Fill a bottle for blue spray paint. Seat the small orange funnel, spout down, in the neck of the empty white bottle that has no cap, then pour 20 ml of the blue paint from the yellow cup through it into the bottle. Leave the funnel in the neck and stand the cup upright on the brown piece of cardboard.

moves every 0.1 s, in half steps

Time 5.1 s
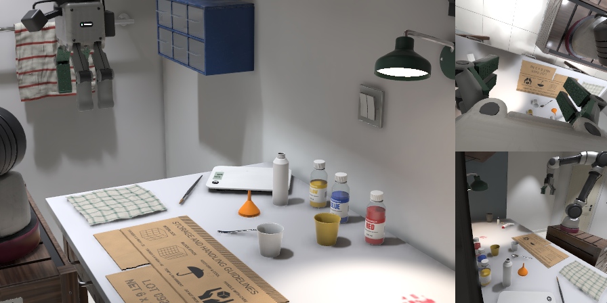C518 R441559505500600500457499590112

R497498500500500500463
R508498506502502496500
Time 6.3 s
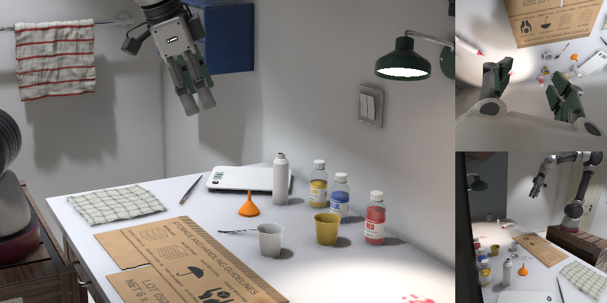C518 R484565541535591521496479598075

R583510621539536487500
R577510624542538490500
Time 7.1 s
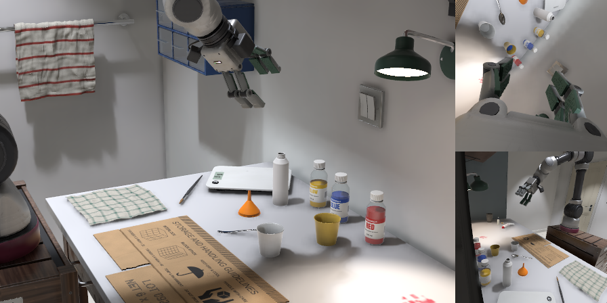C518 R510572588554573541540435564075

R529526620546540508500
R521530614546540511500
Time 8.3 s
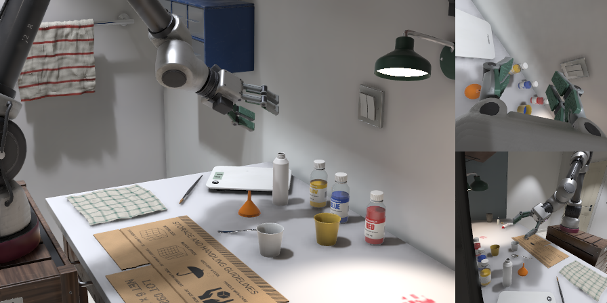C518 R513603644578552535562444445075

R467568541538544507500
R464570531538544504500
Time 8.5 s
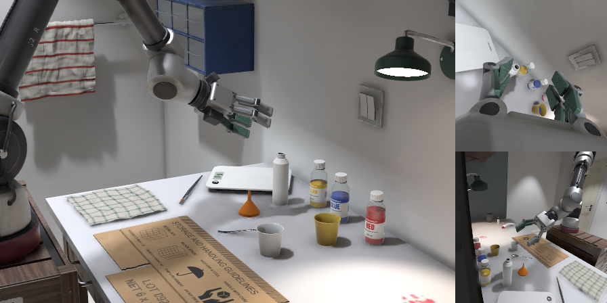C518 R510608647581550530555451433075

R460572524538546502500
R455572512538546499500
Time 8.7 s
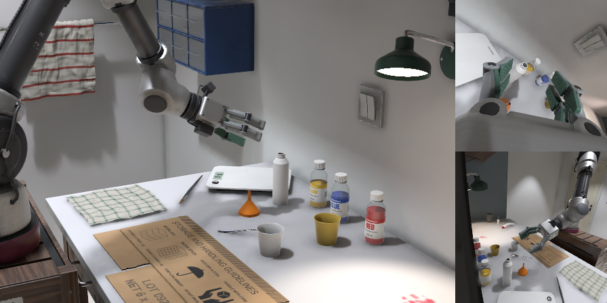C518 R507615650585547523544461419075

R452572502539546496500
R451570489538546492500
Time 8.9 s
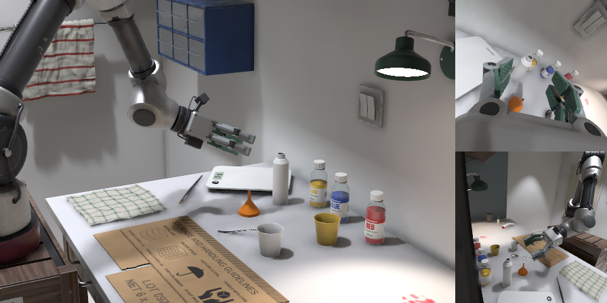C518 R502623651589543515529472409075

R452568481535546489500
R455560472532542485500
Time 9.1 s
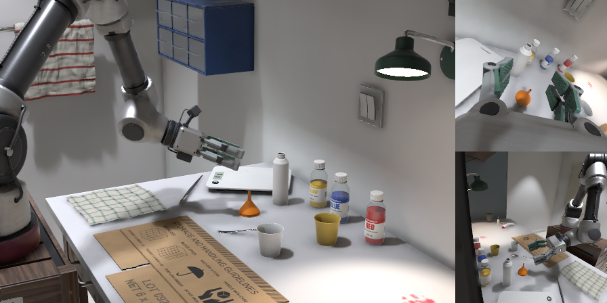C518 R496632648593537503509485402075

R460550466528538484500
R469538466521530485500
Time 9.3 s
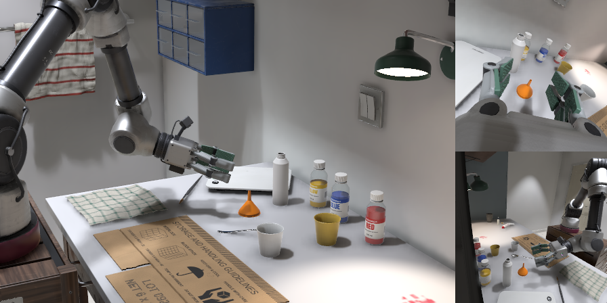C518 R492637645595531494496494400075

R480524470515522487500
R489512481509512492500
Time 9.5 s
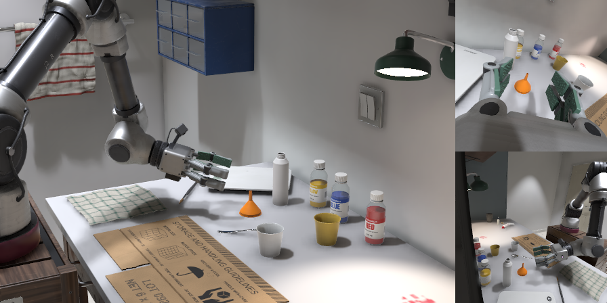C518 R490639642596528490489499401075

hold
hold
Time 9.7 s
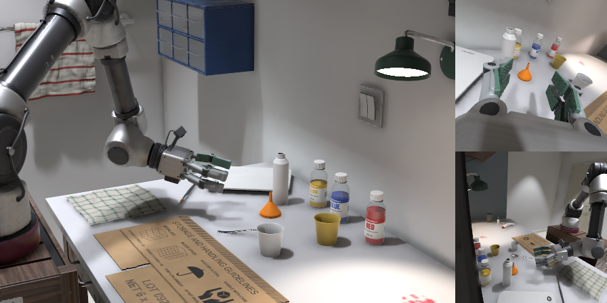C518 R490639642596527489489500401075

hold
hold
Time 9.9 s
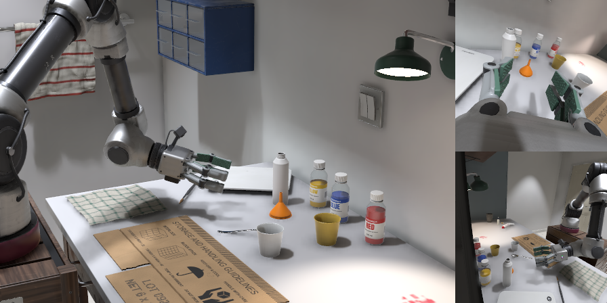C518 R490639642596527489489500401075

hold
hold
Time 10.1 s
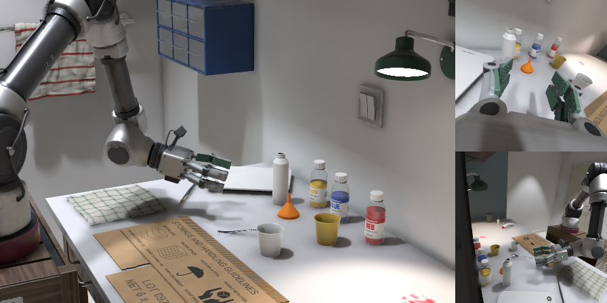C518 R490639642596527489489500401075

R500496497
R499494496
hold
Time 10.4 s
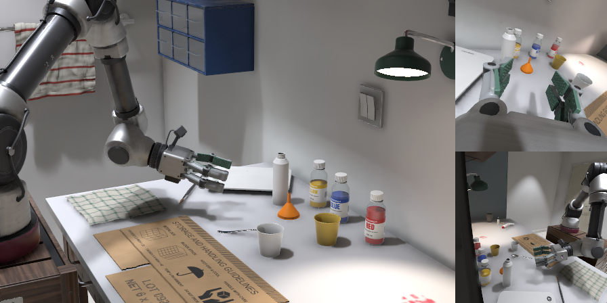C518 R490639642596527489489500401075

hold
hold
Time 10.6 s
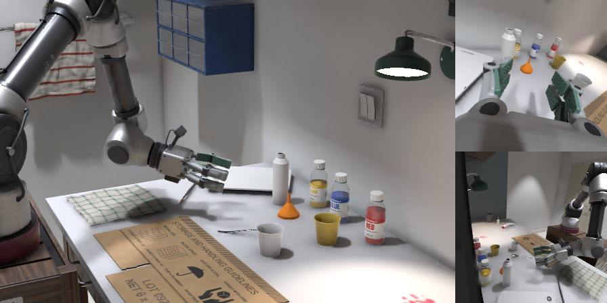C518 R490639642596527489489500401075

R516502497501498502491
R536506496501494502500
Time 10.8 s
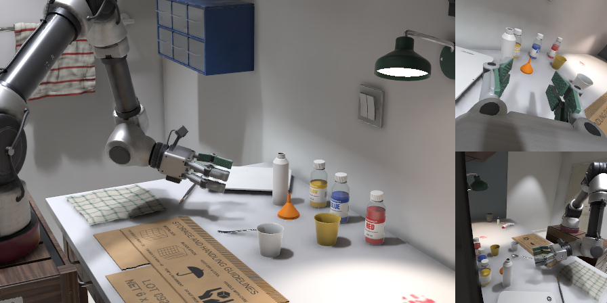C518 R492640641595528490489500401075

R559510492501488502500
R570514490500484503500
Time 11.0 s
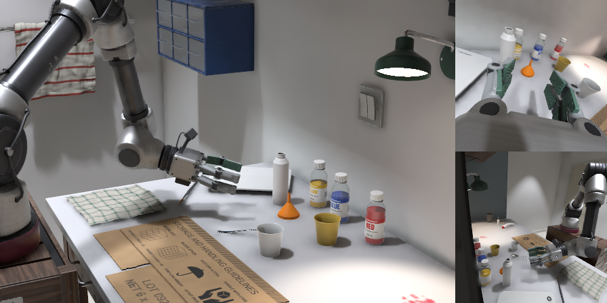C518 R498641641596528494494500400066

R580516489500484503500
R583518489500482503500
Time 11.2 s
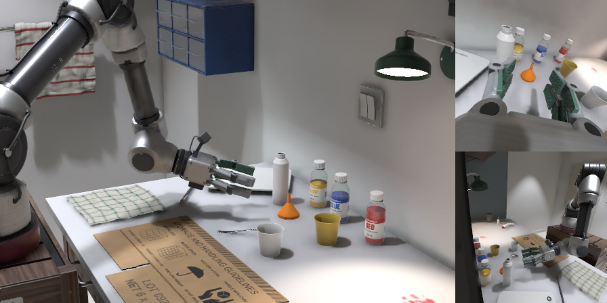C518 R507643640596529499499500400066

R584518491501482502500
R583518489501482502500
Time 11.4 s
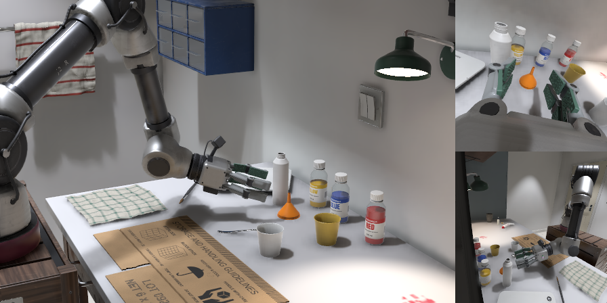C518 R515645639595530505505500400066

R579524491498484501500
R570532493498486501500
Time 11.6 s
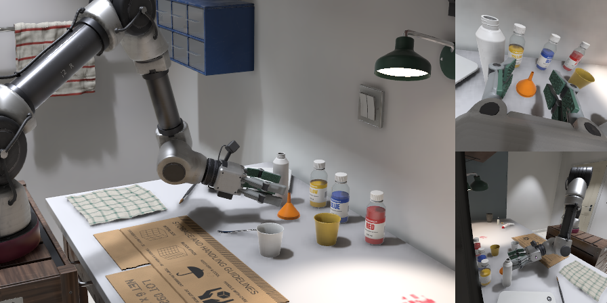C518 R523648638595531510510499401066

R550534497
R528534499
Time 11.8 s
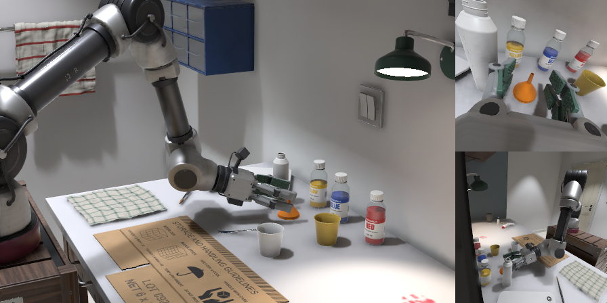C518 R528652638594531512513500401066

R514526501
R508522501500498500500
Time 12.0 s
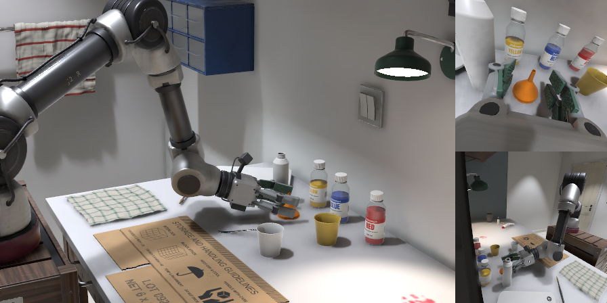C518 R529655638594531512513500401066

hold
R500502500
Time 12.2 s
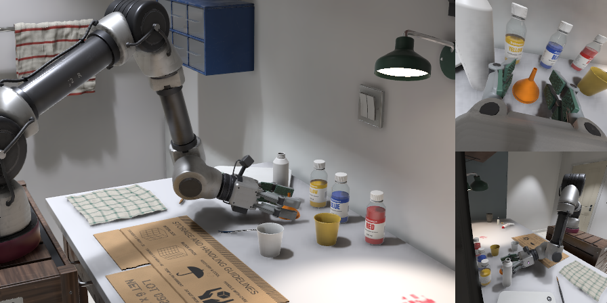C518 R530656638594531513513500401066

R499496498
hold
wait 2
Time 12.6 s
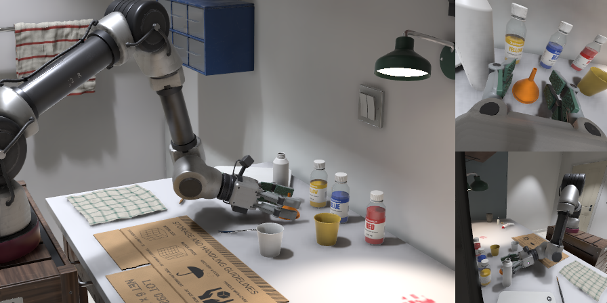C518 R530656638594531513513500401066

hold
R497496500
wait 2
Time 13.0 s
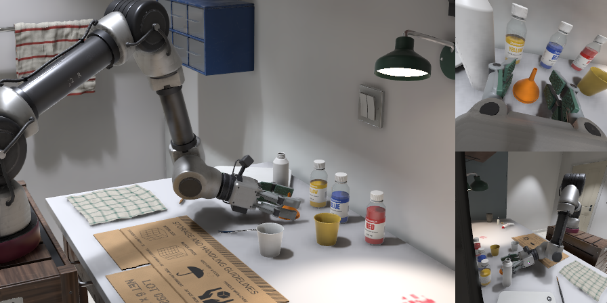C518 R530656638594531513513500401066

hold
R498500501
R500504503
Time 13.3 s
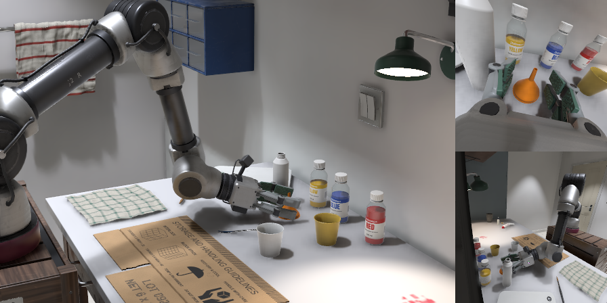C518 R530656638594531513513500401066

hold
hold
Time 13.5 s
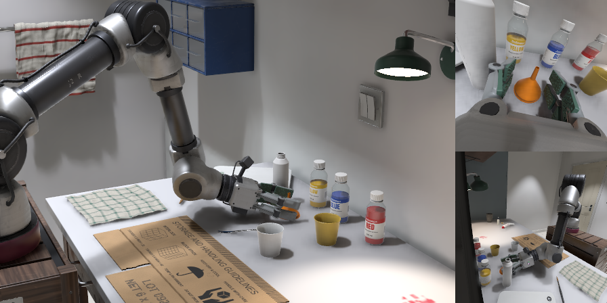C518 R530657638594531513513499401066

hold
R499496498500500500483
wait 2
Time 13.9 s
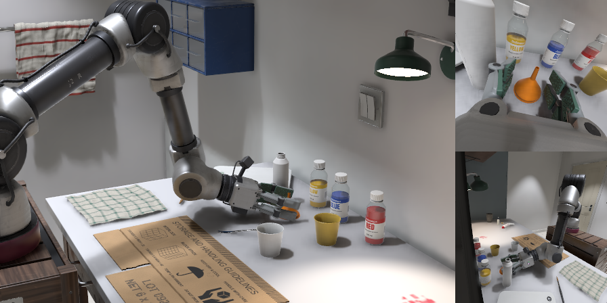C518 R530657638594531513513499401066

hold
hold
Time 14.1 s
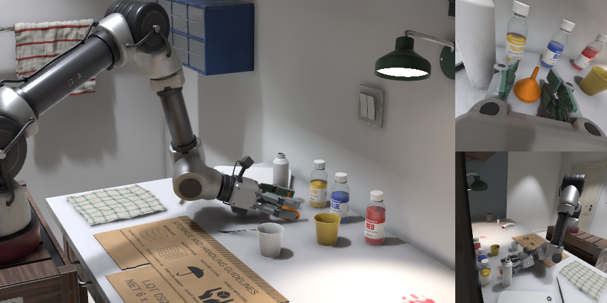C518 R530657638594531513513499401051

hold
hold
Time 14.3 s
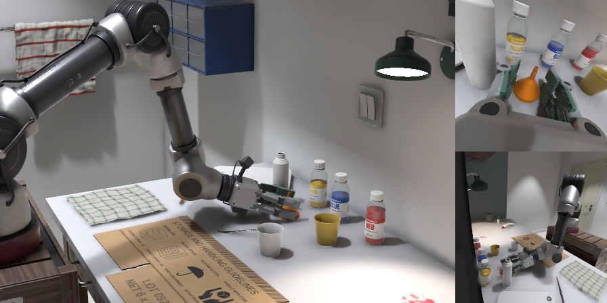C518 R530657638594531513513499401051

R499496498502500499497
hold
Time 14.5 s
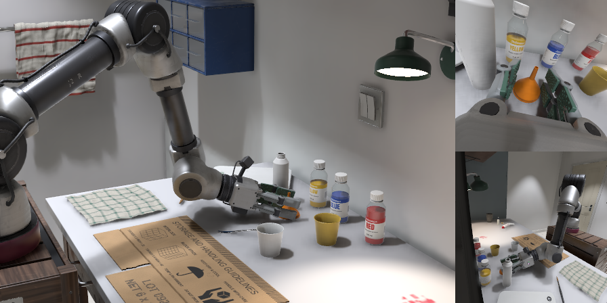C518 R530657638594531513513500401051

hold
R499480498498500501500
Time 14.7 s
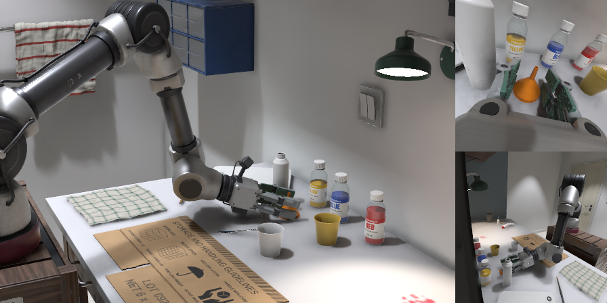C518 R530657638594531513513500401051

R496460498493498498500
R490440498474490491500
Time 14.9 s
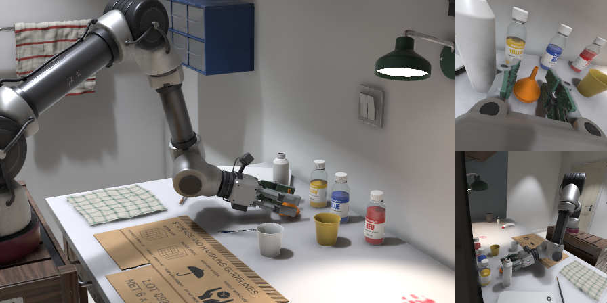C518 R530653638594531513514498401051

R479436494452480481500
R464436489437476475500
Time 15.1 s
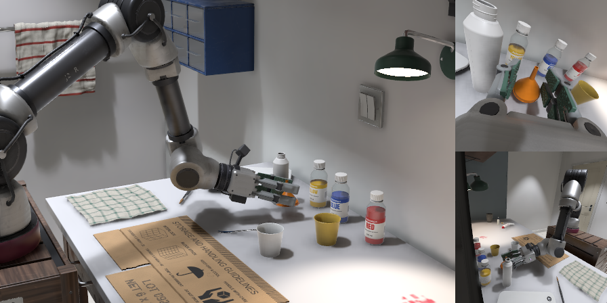C518 R528647638595528514520482404051

R450446482430476470500
R439456478426476469500
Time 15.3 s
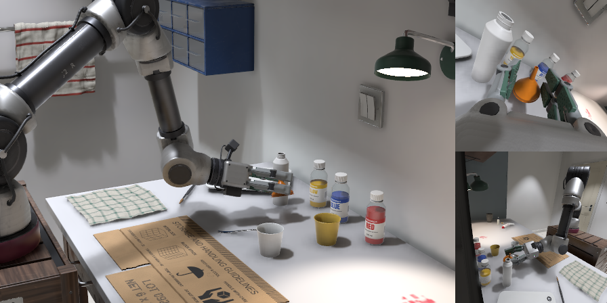C518 R523642637596523516525458413051

R432466476425478467500
R435468477426480466500
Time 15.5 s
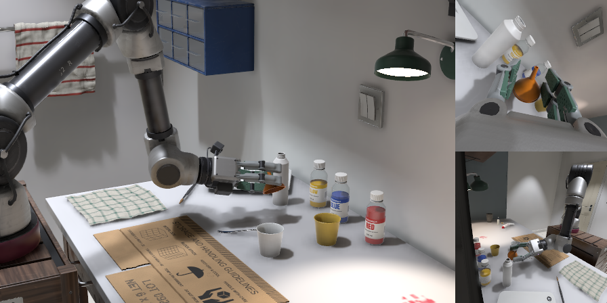C518 R517638634597518519526435429051

R443468483426482463500
R461468494426484463500
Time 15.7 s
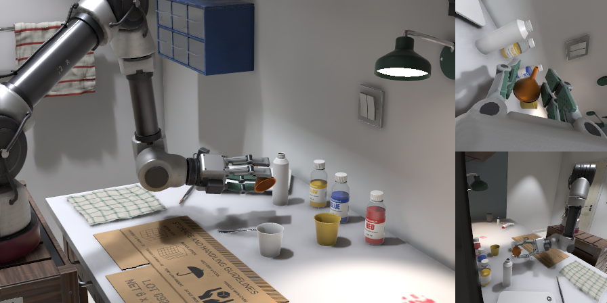C518 R511635633597512522522416450051

R475468508425488462500
R488468513425490462500
